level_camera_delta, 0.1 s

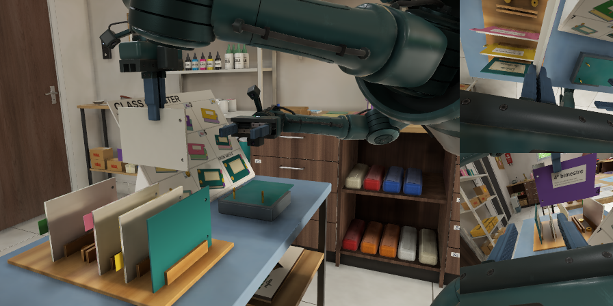R 15 134 805, -45 -1 -89, -89 0 45, 64. L -133 71 667, 0 100 0, 53 0 85, 3. Base. Camera 322, -1 22 98, 100 3 0

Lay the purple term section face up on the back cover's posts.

R500500500 L526501503500556500497
